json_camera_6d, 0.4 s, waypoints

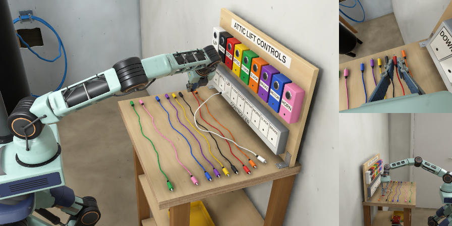R 98 -112 1550, -18 33 93, 96 -17 24, 12. Base. Camera 823, 0 -83 -55
{"arm": {"position": [0.098, -0.112, 1.550], "rotation": [-0.236, -0.929, 0.286, 0.955, -0.168, 0.243], "gripper": 0.012}, "base": [0.000, 0.000, 0.000]}

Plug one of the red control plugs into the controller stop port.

{"arm": {"position": [0.101, -0.172, 1.439], "rotation": [0.143, -0.941, 0.307, 0.982, 0.097, -0.161], "gripper": 0.001}, "base": [0.000, 0.000, 0.000]}
